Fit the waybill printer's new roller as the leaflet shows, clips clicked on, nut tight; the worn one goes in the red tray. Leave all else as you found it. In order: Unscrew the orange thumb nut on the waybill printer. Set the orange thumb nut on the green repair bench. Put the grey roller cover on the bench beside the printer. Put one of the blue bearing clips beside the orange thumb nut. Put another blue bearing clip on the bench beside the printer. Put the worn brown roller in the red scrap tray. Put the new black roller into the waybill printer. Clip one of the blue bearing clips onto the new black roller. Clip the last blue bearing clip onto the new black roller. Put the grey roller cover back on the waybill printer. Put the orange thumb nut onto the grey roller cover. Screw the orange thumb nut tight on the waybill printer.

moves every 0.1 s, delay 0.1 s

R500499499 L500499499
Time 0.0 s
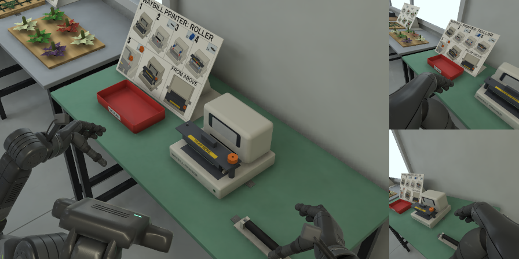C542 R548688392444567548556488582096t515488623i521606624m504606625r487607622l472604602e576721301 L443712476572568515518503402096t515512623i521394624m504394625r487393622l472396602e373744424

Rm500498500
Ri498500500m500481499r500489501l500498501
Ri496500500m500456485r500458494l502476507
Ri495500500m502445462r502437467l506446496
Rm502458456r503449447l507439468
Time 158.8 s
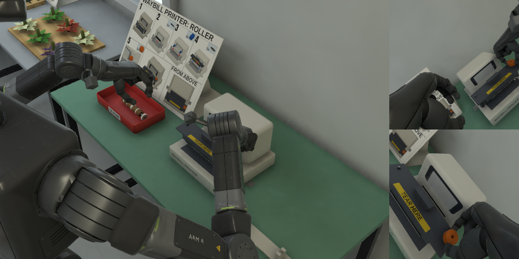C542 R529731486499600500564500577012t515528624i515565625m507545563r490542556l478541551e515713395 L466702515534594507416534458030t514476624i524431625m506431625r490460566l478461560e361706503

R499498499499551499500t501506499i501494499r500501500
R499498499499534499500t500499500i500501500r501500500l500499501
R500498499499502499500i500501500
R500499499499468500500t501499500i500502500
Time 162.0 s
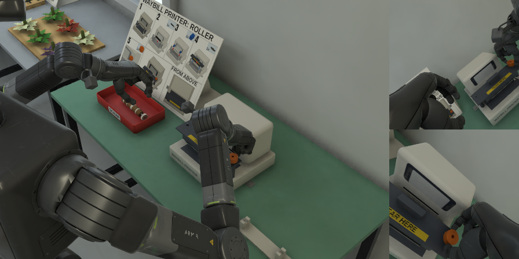C542 R529732486500600499557501582017t515525624i515570625m506544567r490540559l478539554e520709391 L466702515534594507416534458030t514476624i524431625m506431625r490460566l478461560e361706503

R500498499501440501500t500497500m500500505l500500503
R500498500501441501500m500500504r500500502l500500503
R500498500501441501500t500506500i500495500m500500503r500501504l501500503
R500498500501440501500i500495500
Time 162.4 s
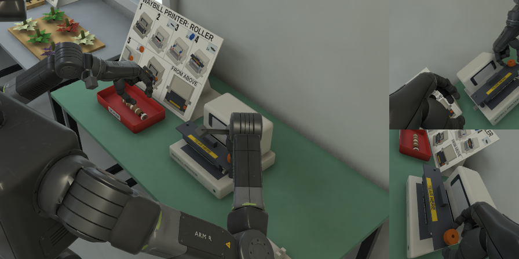C542 R529732486501600499479502598022t515521624i515572625m506543573r490540563l478539557e528700390 L466702515534594507416534458030t514476624i524431625m506431625r490460566l478461560e361706503

R499497500502448501500
R499497500501462501500t500504500r500500501
R499498500500492501500i500496499
R499499499500526500500t500509498i501490498m500500498r500500498l500500499
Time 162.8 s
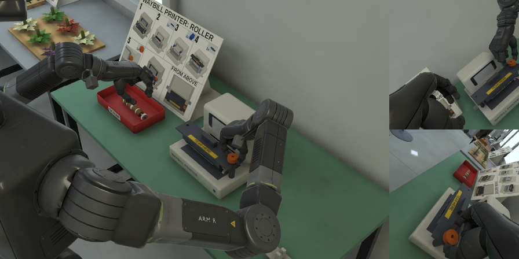C542 R529731486500600500426500567014t516527624i515568626m506543574r490540566l479539559e530695399 L466702515534594507416534458030t514476624i524431625m506431625r490460566l478461560e361706503

R499499498500549500500t501516495i502483495m500500497r500500497l500500497
R499499498500557500500t502519494i502482495m500500497e489523471
R499499499500558500500t504519494i502481494m500500497r500500497e481528484
R499499500501561500500t504517495m500500497r500500497l501501498
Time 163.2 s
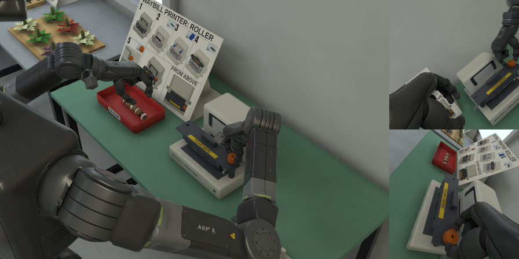C542 R529731486500600499480501598010t514530624i515566625m506543571r490540563l479539557e526704389 L466702515534594507416534458030t514476624i524431625m506431625r490460566l478461560e361706503

R500499500501561499500m500500497l501501498
R500498500500562499500i503481494m500500497r500500497l501501498
R500498500500562499500t504518494m500500497l500500498
R500499500500562499500m500500497r500500497l500500498
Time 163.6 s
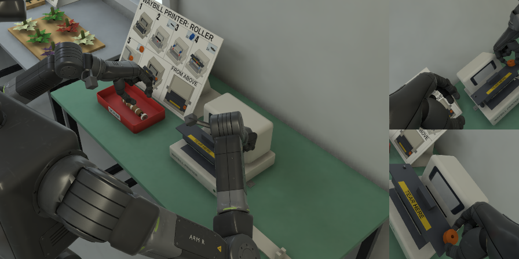C542 R529731486499600500559500581011t515529624i515565625m507543568r491540560l479540554e516712394 L466702515534594507416534458030t514476624i524431625m506431625r490460566l478461560e361706503

R500498499500554499500t502511497i502490497m500500499r500500499l500500499
R499498499499539499500t500502500i500499500m500500502r500500501l500500501
R500498499499513500500t500499500i500501500m500500502
R500499499499478500500t500499500i500502500
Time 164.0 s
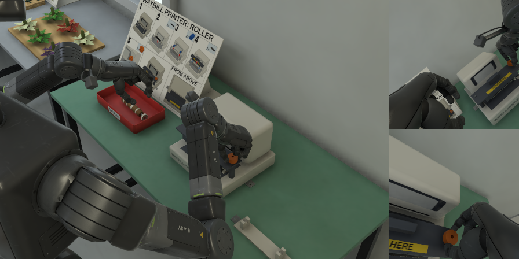C542 R529731486500600500596500529012t514528624i515566625m507543567r491540559l479540553e508715406 L465702515534594507416534458030t514476624i524431625m506431625r490460566l478461560e361706503

R501499498500452500500t501498500i500502500
R500499498500442500500t500498500i500502500
R500499499501439500500t500495500i500504500m500500502r500500502l500500502
R499499499501438500500m500499503r500501503l501499503
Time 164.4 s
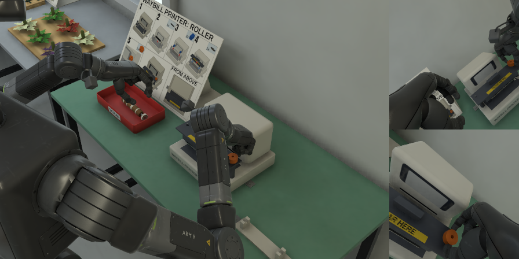C542 R529731486500600499561501579016t515525624i515569625m507543568r491540560l479540554e518711392 L466702515534594507416534458030t514476624i524431625m506431625r490460566l478461560e361706503

R500498499501439501500t500497500m500500505r500500504l501498503
R500498500501439501500m500500504r499500503l500499503
R500498500501439501500t500506500i500495500m500501504r499500503l500500503
R500498500501439501500t500505500i500495500
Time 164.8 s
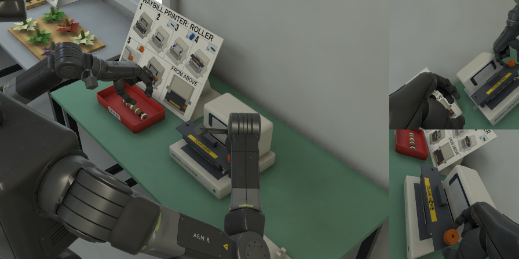C542 R529732486501600499482501598021t515522624i515572625m507543573r490540564l479539558e527702390 L466702515534594507416534458030t514476624i524431625m506431625r490460566l478461560e361706503

R500497500501445501500t500505500i500495500
R499497500501460501500t500501500i500499500
R498498499501477501500t500504499i501494499m499500499l500500499
Rt501511497i502488497m500500497r500500497l500500498
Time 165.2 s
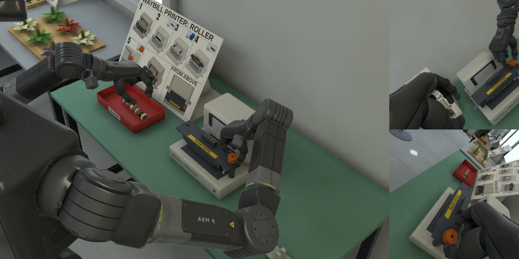C542 R529731486500600500426500567015t515527624i515568626m507544574r490541566l479539560e529696400 L466702515534594507416534458030t514476624i524431625m506431625r490460566l478461560e361706503

R499498499500497500500t502519494i503481494l501500497
Rt502519494i503481494m500500497r500500497
Ri502482494m500500497r500500497l501501497
R499498499500503500500m500500497
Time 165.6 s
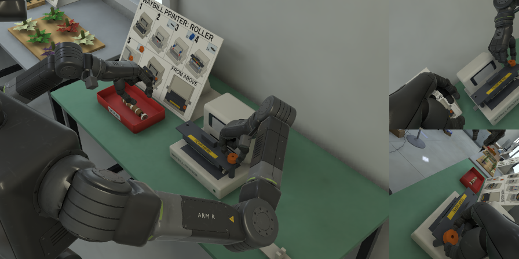C542 R529731486500600500422500563011t515529624i516565625m506544571r490540563l479539557e529696401 L466702515534594507416534458030t514476624i524431625m506431625r490460566l478461560e361706503

R500499499500521500500m500500497r500500497l500500498
R500499499500543500500m500500497r500501497l500500498
R500499499500556500500
R500499499500559500500m500500497r500501497l500501498e492518472
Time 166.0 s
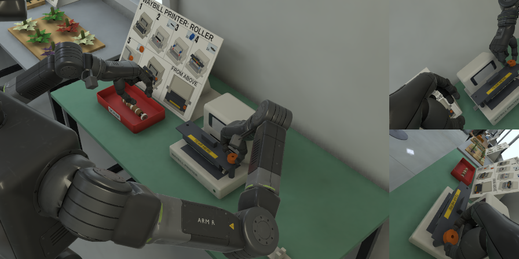C542 R529731486500600499451501587011t515529624i515565625m507544567r490541559l479540554e528700391 L465702515534594507416534458030t514476624i524431625m506431625r490460566l478461560e361706503

R500499499500559500500
R499499500500559499500
R499499500500561499500m500501498r500501499l500501499
R500499500500562499500
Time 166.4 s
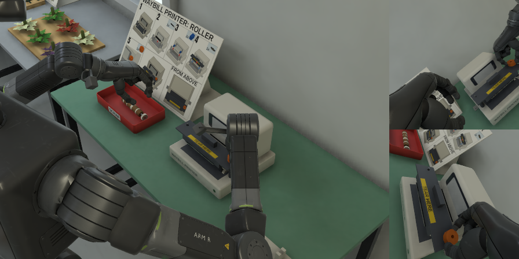C542 R529731486500600499529501596011t515529624i515565625m507544565r490541557l478541552e522708389 L466702515534594507416534458030t514476624i524431625m506431625r490460566l478461560e361706503

R500499499500562500500
R500498499500561500500t501515496i502485496r500501499l500500499
R500498499499548499500t500506499i501494499
R500499499499531499500t499500500i500501500r500499500l500500501
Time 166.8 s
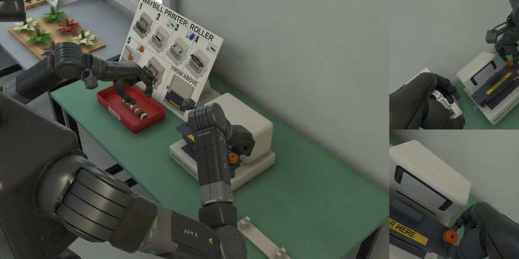C542 R529731486499600501590500543011t516529624i515565625m507545563r490543556l478542551e511714403 L465702515534594507416534458030t514476624i524431625m506431625r490460566l478461560e361706503

R500499499499498499500t500499500r500499501l500500501
R500499499499466500500t501499500i500502500
R501499498500445500500t501498500i500502500
R500499498500439500500t500497500i500504500
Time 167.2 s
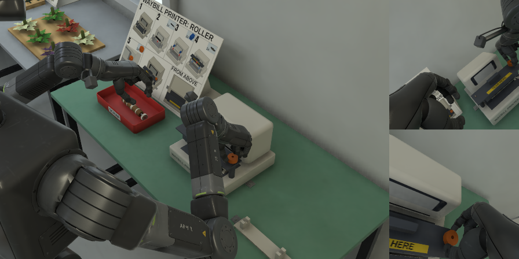C542 R529731486500600500584500555015t516526624i515567625m507545563r490542557l478542552e515712398 L465702515534594507416534458030t514476624i524431625m506431625r490460566l478461560e361706503

R500499498500438500500t499497499i500503500
R499498500501439501500m500499502r500500501
R500498500501439501500t500498500i500501500m500499505r500499502l501499503
R499498500501441501500t500499501m500499511r500498509l501498508
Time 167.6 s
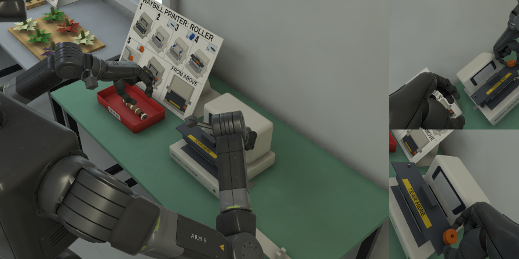C542 R529732486501600499516501599019t515523623i515571625m507544564r490542557l478542552e526704388 L466702515534594507416534458030t514476624i524431625m506431625r490460566l478461560e361706503

R500498500501440501500t500503501i500496500l501498507
R499498500501440502500
R499497500502450502500t500505500
R498498500501467501500t500502500i500499500
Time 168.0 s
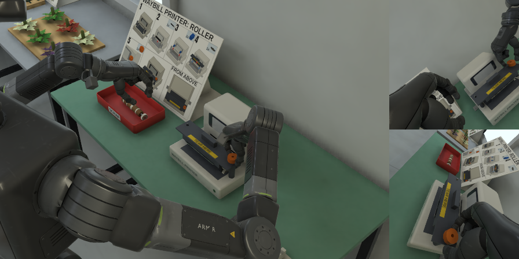C542 R529731486501600499439501579016t515525624i515569625m507543574r490540566l479539559e530696397 L466702515534594507416534458030t514476624i524431625m506431625r490460566l478461560e361706503

R499499499500498500500t500505499i501495499m499500499r500501500
R499499499500532500500t500511497i501489497m500500497r500500497l500500497
R499499498500553500500t500510497l501500497
R498498499501557500500t502510497i501490497m500500497r500500497e487525474
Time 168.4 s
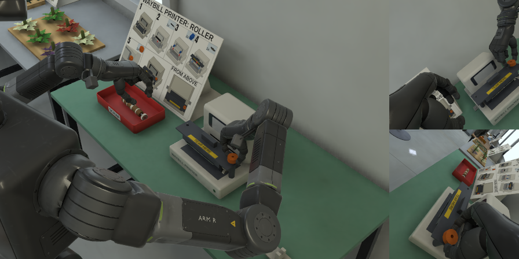C542 R529732486501600499448501585012t514528624i515567625m506544572r490540564l479539558e530698391 L466702515534594507416534458030t514476624i524431625m506431625r490460566l478461560e361706503

R499498500501558500500t504512497i502487497m500500497r500500497l501501498e479529486
R499498500501560500500t504513497i502485496m500500497r500500497l500500498
R499498500500562500500t504515496i502483495m500500497r500500497l500500498
R499498500500562500500t503516495m500500497r500500497l500500498 L499499499
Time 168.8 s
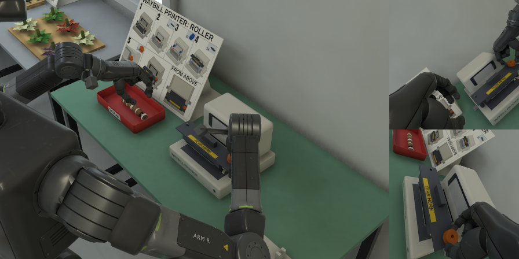C542 R529732486500600500525500597011t514529624i515566625m507544569r490540561l479540555e521709389 L466702515534594507416534458030t514476624i524431625m506431625r490460566l478461560e361706503

R500498500500562499500t504518494i503481494m500500497l500501498
R500498500500561499500t504517495i503483495r500500498
R499498500500552499500t501509498i501492498r500500499
R499498500500537499500t499500500i499501500m500500502r500500501l500499501
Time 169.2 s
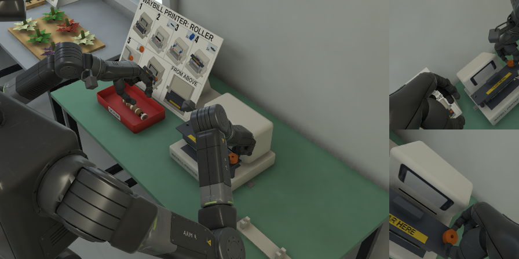C542 R529732486499600500588501547011t515528624i516565625m507544565r491540558l479540553e509715403 L465702515534594507416534458030t514476624i524431625m506431625r490460566l478461560e361706503

R500498500499505499500t500499500i499502500m500500502
R500498499499472499500t501499500i500502500
R501499498500449500500t501498500i500502500
R500499498500441500500t500498500i500503500
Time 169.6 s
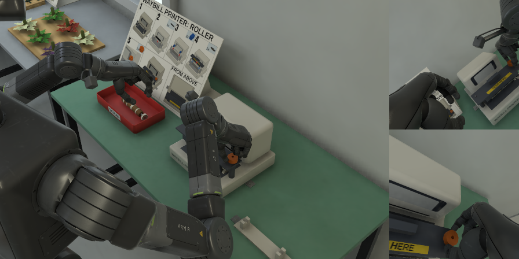C542 R528731486500600500586500552015t515526624i515568625m507544567r491540559l479539554e513714399 L465702515534594507416534458030t514476624i524431625m506431625r490460566l478461560e361706503

R500499498500439500500t500498500
R500498499501438501500t500497500m500500502r500500502l500500502
R500498500501439501500i500501500m500500504l500500503
R500497500501442501500t500498500i500501500m500500505l500500503
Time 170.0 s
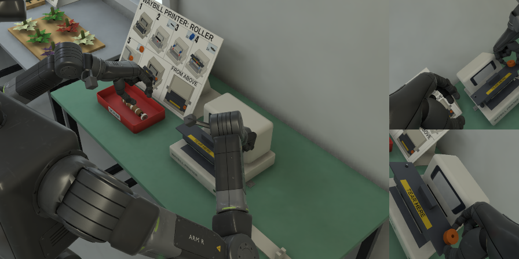C542 R529732486500600499519501598019t514523624i515571625m507543568r491540560l478539555e524706388 L466702515534594507416534458030t514476624i524431625m506431625r490460566l478461560e361706503

R500498500501442501500t500505500i500496500m500500505r499500505l501500504
R500498500501440501500t501505500
R499498500501447501500
R499498500501462501500t500501500i501500500
